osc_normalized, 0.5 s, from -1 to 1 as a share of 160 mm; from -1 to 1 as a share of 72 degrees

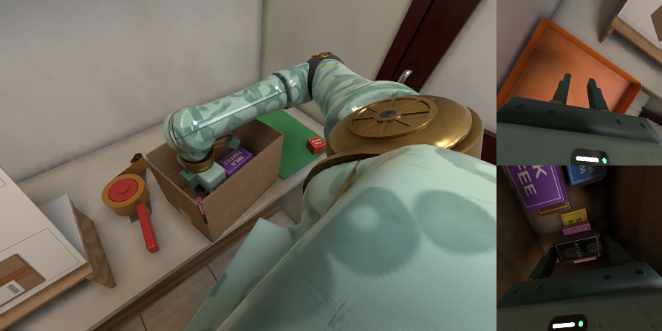R 356 -263 76, -1 -1 -100, -99 17 1, 86. L 390 459 183, 43 -1 -90, 0 -100 1, 32. Base. Head -57 50. Camera 109 -65 546, 34 -54 -77, -84 -54 0

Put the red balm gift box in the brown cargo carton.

[-0.016, -0.075, 0.749, -0.002, -0.013, -0.045, -0.56, 0.000, 0.000, 0.000, 0.000, 0.000, 0.000, 0.42, 0.000, 0.000, 0.000, 0.000, 0.000]
